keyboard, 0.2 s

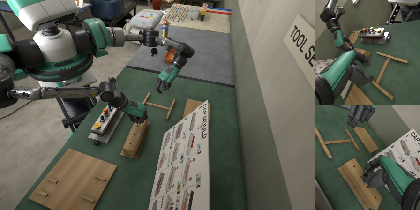R -67 599 516, 0 100 0, 98 0 20, 7, tips 16 34 124, 24 56 125, 6 56 125, -9 40 59, -21 40 53. L 55 568 709, -1 100 1, 80 1 60, 31, tips 15 -24 125, 24 -70 126, 7 -70 126, -10 -40 66, -21 -39 60. Base. Camera 702, 3 70 72, 100 -4 0

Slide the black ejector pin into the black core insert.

R> r22 x7
